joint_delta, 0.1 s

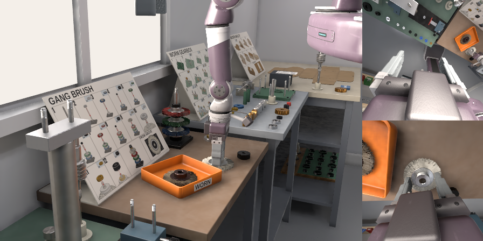R joints 8 77 35 74 1 -6 -1, 356 -231 25, 0 0 -100, -14 -99 0, 62. L joints 18 29 0 96 0 55 -18, 467 319 489, 0 0 -100, 0 -100 0, 94. Torso joints 895. Base. Camera 357 935 497, 10 -95 -29, -99 -11 1

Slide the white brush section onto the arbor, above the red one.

R499500499499503503498460 B500500500
